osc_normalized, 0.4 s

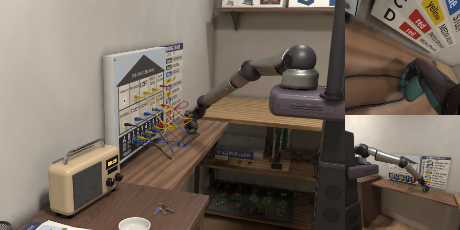R 615 -484 -4, -8 -13 -99, 84 -54 0, 0, tips 18 38 105, 19 52 106, 7 45 63, -10 42 56, -22 42 51. Base. Camera 32 1565 624, 31 -92 -24, -95 -32 1

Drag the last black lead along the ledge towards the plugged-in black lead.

[-0.020, 0.008, 0.112, 0.028, -0.014, -0.027, 1.00, 0.000, 0.000, 0.000, -0.002, -0.006, -0.001, 0.000, 0.000, 0.000, 0.000, 0.000, 0.000, 0.000, 0.000, 0.000, 0.000, 0.000, 0.000]
